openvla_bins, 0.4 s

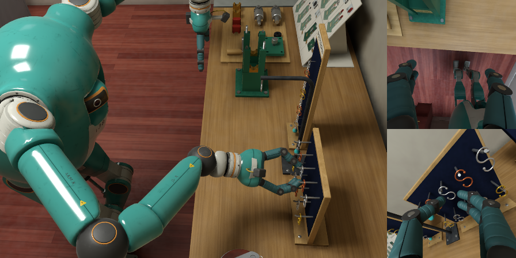R 248 108 915, 98 14 16, -14 99 -1, 22, tips 0 -20 145, 12 19 146, -12 19 146. L 27 -242 1172, 6 67 74, -7 75 -66, 126, tips 0 75 145, 12 -74 147, -12 -74 147. Base. Camera 940, -6 -67 -74

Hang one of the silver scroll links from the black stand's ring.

131 128 127 128 128 128 42 128 130 128 128 126 127 128 126 127 128 128 128 128 128 128 255 128 128 128 128 128 128 128 128 128 128 128 128
